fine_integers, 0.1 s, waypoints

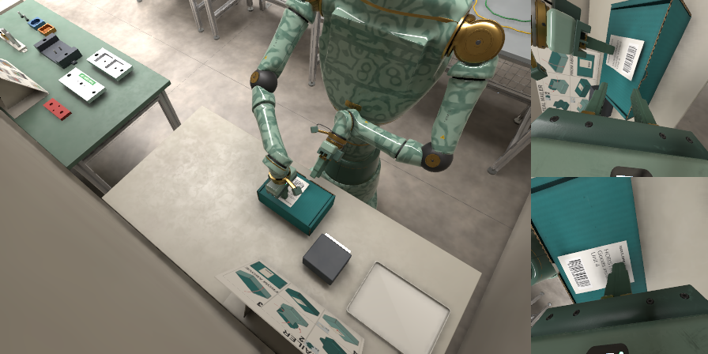R 487 -55 898, 2 10 -99, 100 -5 1, 0. L 371 3 939, 79 -5 -61, -61 2 -79, 42. Base. Camera 882 246 1919, -36 -34 -87, -59 81 -8
48691,-5466,89814,-22289,-21171,-1297,0,37147,273,93863,-16468,17249,-8634,4214,0,0,0

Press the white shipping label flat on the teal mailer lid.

48691,-5466,89814,-22136,-21210,-1270,0,37212,5273,95863,-16972,17763,-8016,5214,10,-60,-7
